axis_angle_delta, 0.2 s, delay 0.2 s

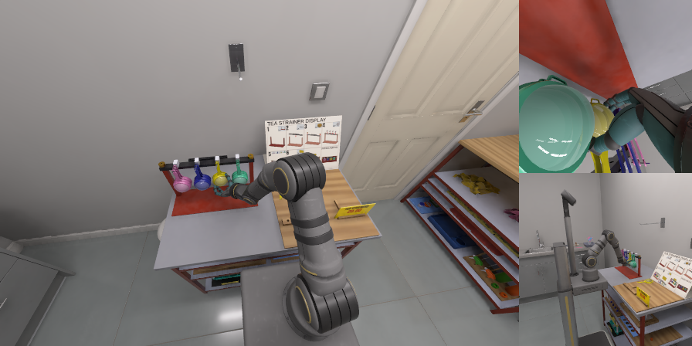R 553 248 945, 93 36 1, -25 65 -72, 66, tips 12 2 104, 18 82 106, 3 80 105. Base. Head -8 47. Camera 18 148 1554, 67 -9 -73, -14 -99 0

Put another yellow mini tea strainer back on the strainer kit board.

position: -0.7 0.1 0.2; rotation: -0.01 0.00 -1.00 5.1; gripper: 5.1; thumb: 0.0 0.8 0.1; index: 0.0 -0.1 0.0; middle: 0.1 -0.6 0.0
base: 0.0 0.0 0.0
